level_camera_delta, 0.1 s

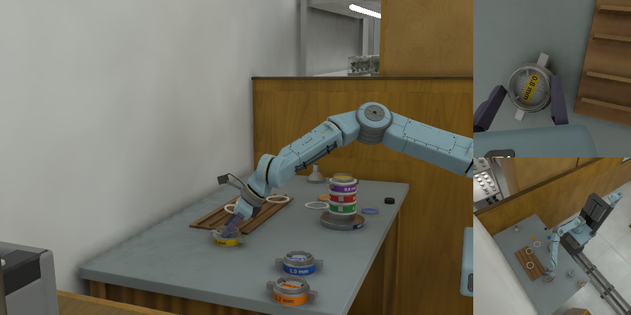R -32 463 1404, -64 77 5, 8 -1 100, 72. Base. Camera 505, 0 19 98, 100 2 0

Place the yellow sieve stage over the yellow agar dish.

R500500500500499500500 B500500500
